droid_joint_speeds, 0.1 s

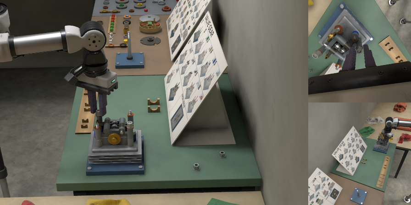R joints 95 108 -83 104 -71 92 130, 605 -312 141, 0 0 -100, -87 50 0, 20. Torso joints 583. Base. Camera 749 -1532 890, 1 86 -51, 100 -2 -1

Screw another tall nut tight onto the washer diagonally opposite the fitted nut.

[-0.04, -0.18, 0.13, -0.01, -0.13, 0.17, -1.95, 0.82, 0.000, 0.000, 0.000, 0.00]
